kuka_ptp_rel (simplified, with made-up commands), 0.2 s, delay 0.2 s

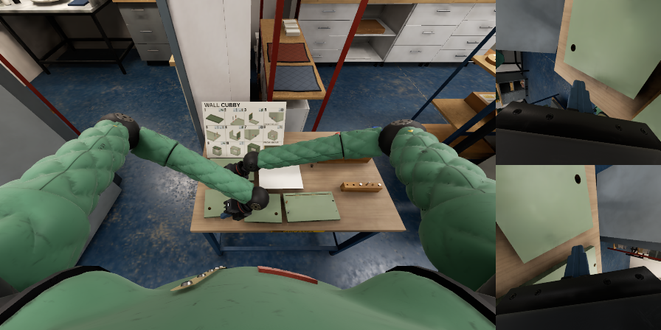R joints 65 27 -110 100 80 -24 -117, 600 118 54, -6 68 -73, -6 73 68, 0. L joints 67 20 -122 112 67 -105 112, 431 105 54, -6 68 -73, 6 -73 -68, 0. Torso joints 888. Base. Head 0 54. Camera 138 -1 857, 57 0 -82, 0 -100 0

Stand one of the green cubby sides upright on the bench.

R: PTP_REL {A1 -1.09, A2 -0.47, A3 -0.06, A4 -1.43, A5 0.56, A6 0.55, A7 -1.49}
L: PTP_REL {A1 -0.91, A2 -0.35, A3 -0.33, A4 -1.57, A5 -0.86, A6 0.70, A7 -0.58}
